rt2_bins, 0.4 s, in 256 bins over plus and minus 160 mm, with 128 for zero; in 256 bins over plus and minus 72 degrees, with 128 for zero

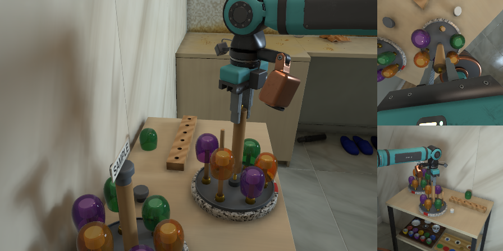R 530 -271 999, 0 0 -100, -68 -73 0, 27. Camera 620 372 1316, 4 -88 -47, -100 -4 0

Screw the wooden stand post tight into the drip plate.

0 129 128 125 128 128 128 205
